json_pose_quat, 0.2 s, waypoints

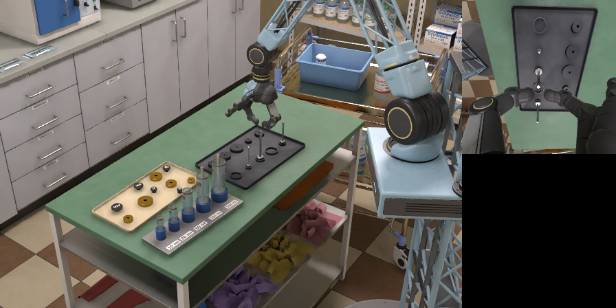R 506 -371 154, 0 0 -100, 80 -60 0, 16, tips 0 -21 158, 30 124 157, 0 19 161, -30 125 157. Camera 464 1643 1300, 6 -84 -53, -100 -7 0
{"arm": {"position": [0.506, -0.371, 0.154], "rotation": [0.001, 0.894, 0.448, 0.001], "gripper": 0.016, "thumb": [0.000, -0.021, 0.158], "index": [0.030, 0.124, 0.157], "middle": [0.000, 0.019, 0.161], "ring": [-0.030, 0.125, 0.157]}}

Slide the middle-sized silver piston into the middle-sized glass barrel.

{"arm": {"position": [0.505, -0.372, 0.140], "gripper": 0.017, "middle": [0.000, 0.019, 0.160]}}
